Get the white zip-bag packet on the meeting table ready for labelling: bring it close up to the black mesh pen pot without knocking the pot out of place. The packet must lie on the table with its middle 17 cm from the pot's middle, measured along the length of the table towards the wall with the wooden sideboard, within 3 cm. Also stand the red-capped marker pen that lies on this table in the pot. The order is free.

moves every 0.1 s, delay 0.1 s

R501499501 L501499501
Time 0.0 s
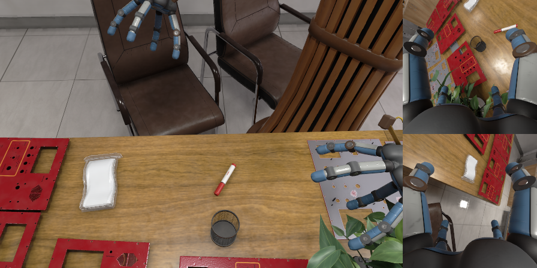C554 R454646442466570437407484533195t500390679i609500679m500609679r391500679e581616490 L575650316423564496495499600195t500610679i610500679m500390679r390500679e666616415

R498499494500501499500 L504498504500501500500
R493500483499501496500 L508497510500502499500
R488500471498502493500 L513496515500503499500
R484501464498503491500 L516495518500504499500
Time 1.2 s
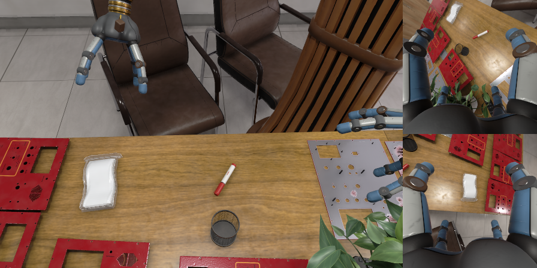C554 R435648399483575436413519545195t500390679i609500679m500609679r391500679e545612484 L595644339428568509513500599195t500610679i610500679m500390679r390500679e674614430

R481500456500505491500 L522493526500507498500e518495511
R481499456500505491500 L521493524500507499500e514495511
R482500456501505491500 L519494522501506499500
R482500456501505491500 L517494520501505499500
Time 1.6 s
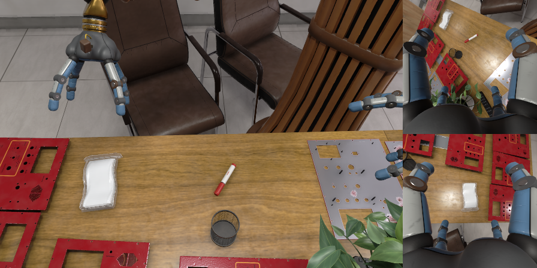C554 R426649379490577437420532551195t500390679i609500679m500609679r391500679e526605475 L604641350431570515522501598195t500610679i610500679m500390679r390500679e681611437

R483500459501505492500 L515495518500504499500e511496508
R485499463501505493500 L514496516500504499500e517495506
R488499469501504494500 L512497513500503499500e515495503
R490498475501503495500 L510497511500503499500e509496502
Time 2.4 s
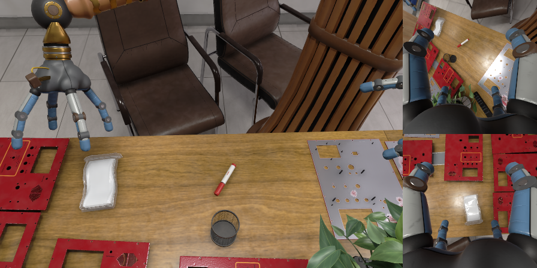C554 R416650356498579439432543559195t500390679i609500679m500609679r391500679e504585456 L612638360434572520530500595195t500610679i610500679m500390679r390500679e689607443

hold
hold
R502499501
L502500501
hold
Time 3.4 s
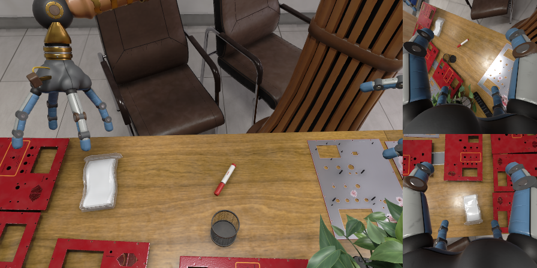C554 R416650356498579439431543559195t500390679i609500679m500609679r391500679e504585456 L613639360434572521530500595195t500610679i610500679m500390679r390500679e689607444

R502516501e498516500 L501516501e499520498
R502520500e498518498 L501520501e499521498
R501524500e498518498 L501525500e499522499
R501524501e498518497 L501526500e499521499
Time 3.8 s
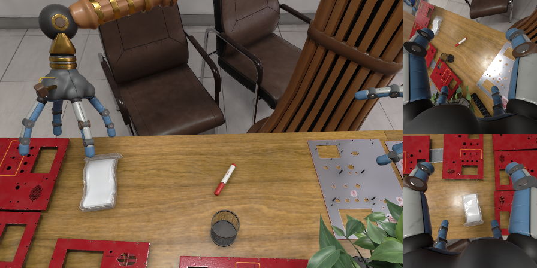C554 R416659356498579439431543559195t500390679i609500679m500609679r391500679e504592457 L612647360434572521530500595195t500610679i610500679m500390679r390500679e689614443

R501520501e499518498 L501522501e499521498
R502518500e499519498 L502519501e500521498
R501518500e498519499 L502519500e499522498
R501519501e498519499 L501521500e499522498
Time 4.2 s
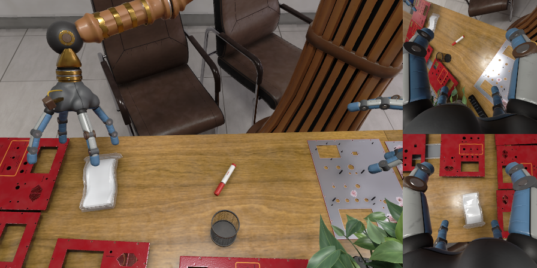C554 R416669356498579439431543559195t500390679i609500679m500609679r391500679e504601456 L613657360434572521530500595195t500610679i610500679m500390679r390500679e690623444

R501520501e498519498 L501521500e499522498
R501520500e499519498 L501521501e499522498
R501520500e498519498 L501521501e499522498
R501519501e499519498 L501521501e499522498
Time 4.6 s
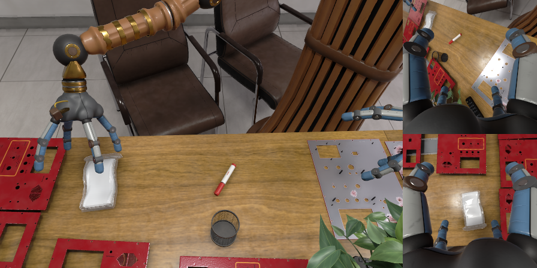C554 R416678356498579439431543559195t500390679i609500679m500609679r391500679e504610456 L613666360434572521530500595195t500610679i610500679m500390679r390500679e689632444

R501519501e499519499 L501520500e499522498
R502520500e498519499 L501520500e499522498
R501520500e498519498 L501520500e499522498
R501519501e499519498 L501521501e499522498
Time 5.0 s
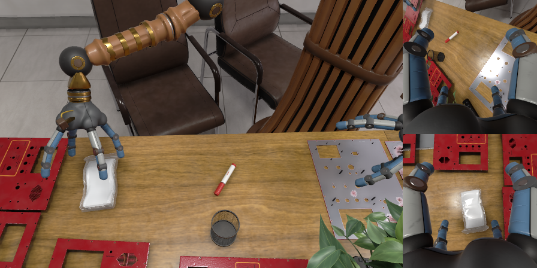C554 R416687356498579439431543559195t500390679i609500679m500609679r391500679e504620457 L612676360434572521530500595195t500610679i610500679m500390679r390500679e689641444

R501518501e499519499 L501520501e499522498
R501518500e499519499 L501519500e499522498
R501515500e499519499 L501516500e499522497
R501511501e499516499 L501511500e499519497
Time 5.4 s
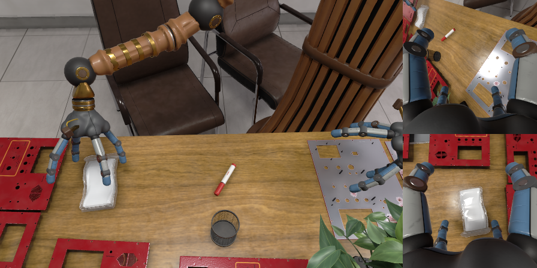C554 R416696356498579439431543559195t500390679i609500679m500609679r391500679e504629457 L612684360434572521530500595195t500610679i610500679m500390679r390500679e689651444

R501505501e499508499 L501506501e499511497
Re498500499
L501500501
hold
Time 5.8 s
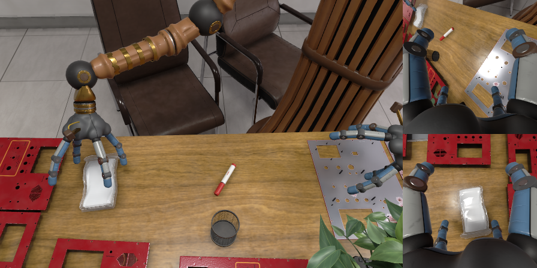C554 R416698356498579439431543559195t500390679i609500679m500609679r391500679e504634457 L612686360434572521530500595195t500610679i610500679m500390679r390500679e689656443

hold
R498510493 L501500500
R494521486
R494526485500499500500
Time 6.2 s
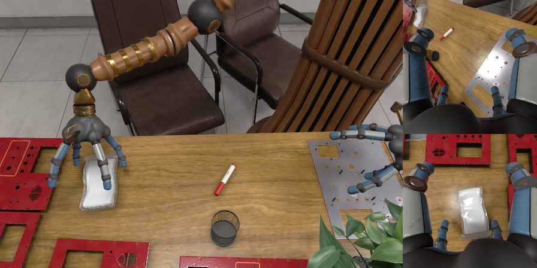C554 R415701354498579439431543558195t500390679i609500679m500609679r391500679e503632455 L613686360434572521530500595195t500610679i610500679m500390679r390500679e689655443

R495527490
R498525495
R500521499
R502515501
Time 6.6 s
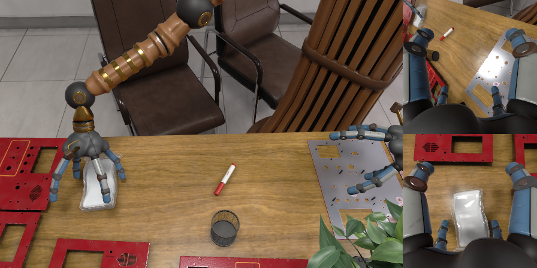C554 R412713350499579439431544558195t500390679i609500679m500609679r391500679e496620446 L612687360434572521530500595195t500610679i610500679m500390679r390500679e689655443

hold
hold
hold
hold
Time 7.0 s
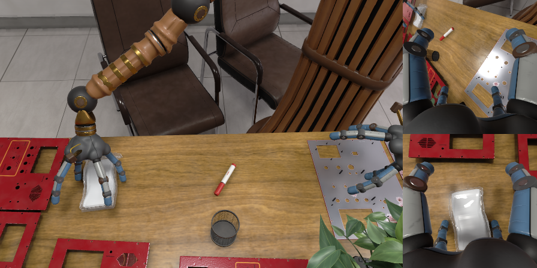C554 R412716350499579439431543558195t500390679i609500679m500609679r391500679e493614443 L613686360434572521530500595195t500610679i610500679m500390679r390500679e689655443

hold
R502500503t500505500i495500500m500495500r505500500
R502501504t500511500i490500500m500490500r510500500
R503500504t500511500i489500500m500489500r511500500
R503500505t500509500i489500500m500489500r511500500
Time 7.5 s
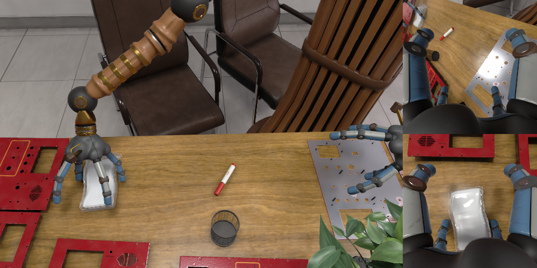C554 R412717350499579439431543558188t500396679i604500679m500604679r396500679e492612442 L613686360434572521530500595195t500610679i610500679m500390679r390500679e689655443

R502500505t500506500i489500500m500489500r511500500
R502500505t500505500i489500500m500489500r511500500
R502499504t500505500i489500500m500489500r511500500
R503501505t500507500i489500500m500489500r511500500
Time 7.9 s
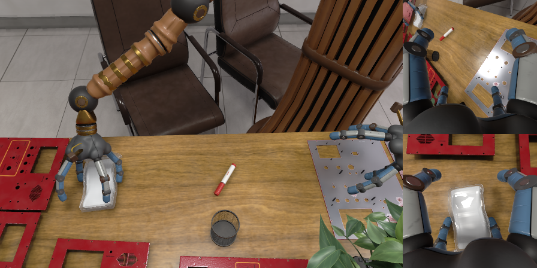C554 R412717352499579439431543558164t500407679i589500679m500590679r410500679e493614443 L613686360434572521530500595195t500610679i610500679m500390679r390500679e689655443

R502500505t500508500i489500500m499489500r511501500
R503500505t500508500i489500500m499488500r512501500
R502500505t500508500i489500500m498488500r512502500
R503501505t500508500i489500500m498488500r512502500
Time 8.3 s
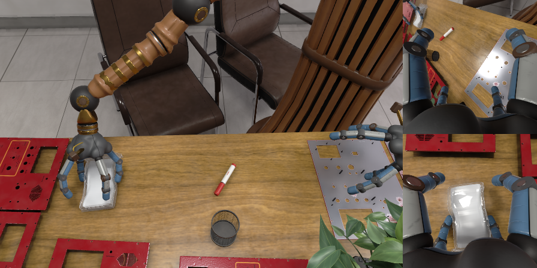C554 R412719353498579439431543558145t500416679i576500679m502581679r419498679e494616445 L613686360434572521530500595195t500610679i610500679m500390679r390500679e689655443

R502500504t500508500i488500500m498495500r512503500
R503501504t500508500i495500500m498501500r499503500
R502499504t500508500i495500500m497502500
R503501505t500510500i496500500
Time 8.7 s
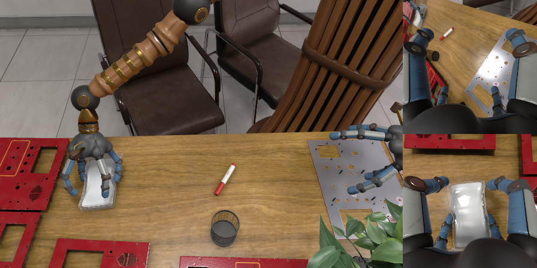C554 R412720355498579439431543558132t500426679i564500679m503578679r425497679e493616445 L613686360434572521530500595195t500610679i610500679m500390679r390500679e689655443

Rt500511500r500503500
R502498502t500503499i493500499m497491500r509503500
R502495502t500501500i499500500m497498500r502503500
R502492502t500503500i501500500m497493500r507503500
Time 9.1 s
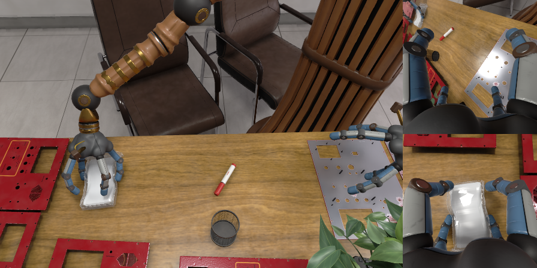C554 R412720355498579439431543558122t500438679i559500679m503579679r422497679e494618446 L613687360434572521530500595195t500610679i610500679m500390679r390500679e689655443

R503488501m497488500r512503500
R502484501r512503500
R502485501i499500500m497499500r500503500
R502487500t500508499i488500498m497491500r508504500
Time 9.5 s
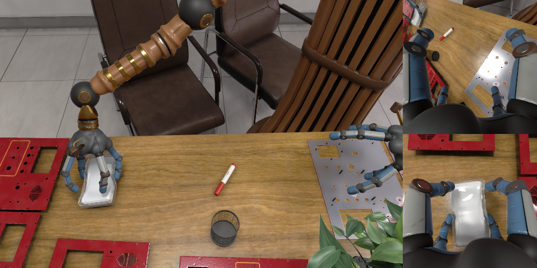C554 R413716356498579439431543558114t500440679i560500679m503574679r426496679e498624450 L612686360434572521530500595195t500610679i610500679m500390679r390500679e689655443

R502492500t500502500i497500500m497497500r503504500
Rt500507498i490500498m497486499r515504499
Rt500501500i499500500m497497500r502504499
Rt500508498i490500498m497488499r511504499
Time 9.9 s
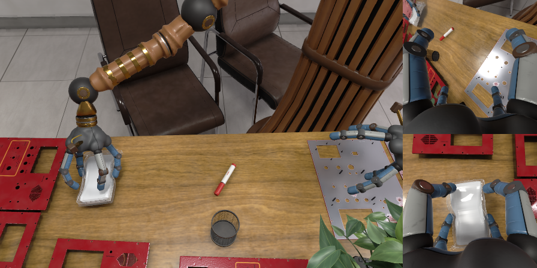C554 R413713356498579439431543558109t500445678i553500678m503574679r426496679e499626451 L613687360434572521530500595195t500610679i610500679m500390679r390500679e689655443

Rt500493501i509500501m497486500r513504500
Rm496483500r517505500
Rm495483499r517506499
Rm494484499r516507498
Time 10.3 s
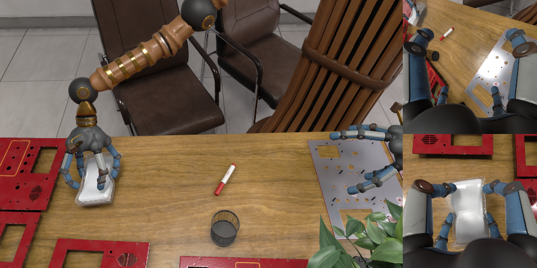C554 R413713356499579439431543558105t500443678i555500678m504568679r432495679e499626451 L613687360434572521530500595195t500610679i610500679m500390679r390500679e689655443

Rm493485498r515508498
R502497501i501500500m493485498r514509498
Rm492485498r514510498
Rm491486498
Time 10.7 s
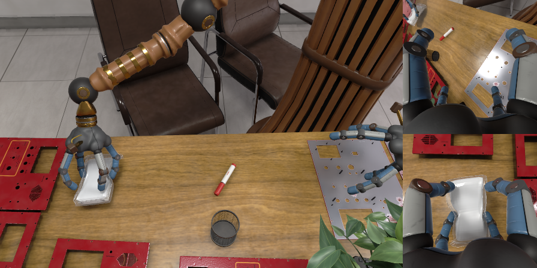C554 R413713356499579439431543558103t500440679i559500679m503563679r438496679e499626451 L613687360434572521530500595195t500610679i610500679m500390679r390500679e689655443

R501499500m491486498r513511497
Rm491486498r512511497
Rr512512497
hold
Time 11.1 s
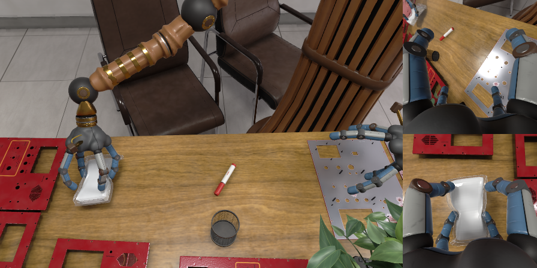C554 R413713356499579439431543558100t500440679i559500679m501560679r441498679e499626451 L612687360434572521530500595195t500610679i610500679m500390679r390500679e689655443

R507495501m492487497r511511497
R517489500m491487497r511511497
R529485499501500501500
R539484498
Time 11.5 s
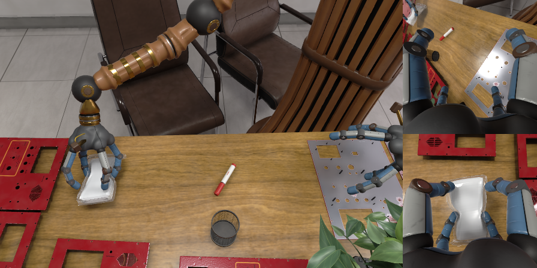C554 R417710355498579439431543558100t500440679i559500679m500560679r441500679e502631454 L612687360434572521530500595195t500610679i610500679m500390679r390500679e689655443

R547488497
R550492497501500499500r510510497
R551496497e531523514
R551498496
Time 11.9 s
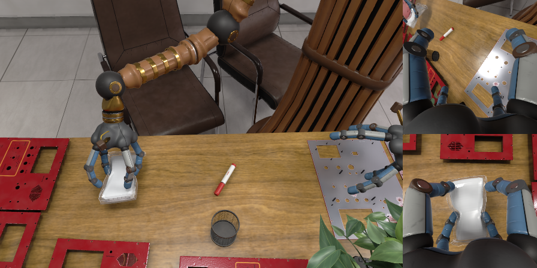C554 R437705354497581441431541559100t500440679i559500679m500560679r441500679e518645460 L613686360434572521530500595195t500610679i610500679m500390679r390500679e689655443

R552501497r510510498
R552503497501499500500m493488497
R548508498
R544514497r510510498
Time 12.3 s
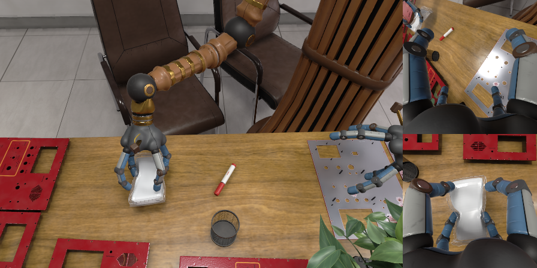C554 R459706352497581442431541560099t500440679i559500679m500559679r440500679e533654466 L613687360434572521530500595195t500610679i610500679m500390679r390500679e689656443

R535521498
R523525499501500499500
R514524500
R508519500m493489497r510509497
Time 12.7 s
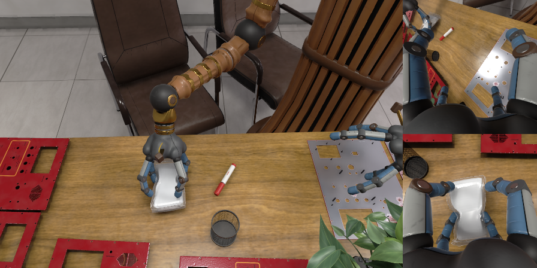C554 R472716351498582443431540560099t500440679i559500679m500559679r440501679e543658469 L613687360434572521530500595195t500610679i610500679m500390679r390500679e689656443

R505513501
R502505502m493490498
hold
Rr511508498
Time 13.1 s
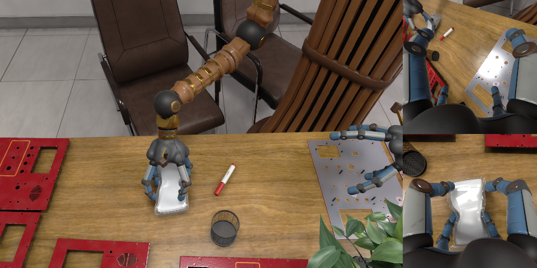C554 R473720351498582443431540560099t500440679i559500679m500559678r440501679e544659469 L613687360434572521530500595195t500610679i610500679m500390679r390500679e689656443

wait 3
R500500500m494490498
hold
Rr511507498
hold
hold
R500497498t500494500i506500500m494496499r505508498
R500495496t500489500i512500500m494503500r498508499
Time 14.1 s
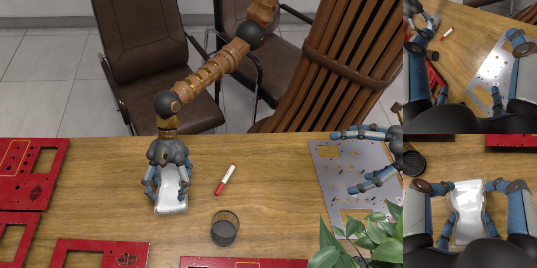C554 R473721351498582443431540560101t500440679i559500679m500560679r440500679e544659469 L613687360434572521530500595195t500610679i610500679m500390679r390500679e689656443

R501494494t500484500i516500500m494510500r490508499
R501495494t500483500i518500500m494515500r484507500
R500494494t500483500i518500500m495519499r480506499
R500494494t500483500i518500500m497522499r477504499
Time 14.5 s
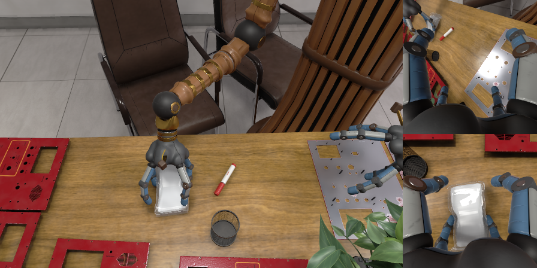C554 R473719348498582443431540560139t500421679i578500679m497579679r421504679e543658467 L613687360434572521530500595195t500610679i610500679m500390679r390500679e689656443

R500494494t500484500i518500500m499525498r474502498
R500493495t500484500i518500500m501526497r473499497
R501487497t500483500i517500500m504515500r485495500
R501480500t500489500m505504501r496494501
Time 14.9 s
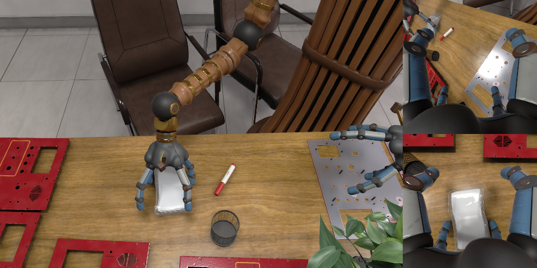C554 R473716345498582443431541560193t500399679i602500679m495611677r389506677e541657466 L613687360434572521530500595195t500610679i610500679m500390679r390500679e689656443

R501470501m504497502r503495502
R500463501t500499500
R500461500r502499501
R500466500
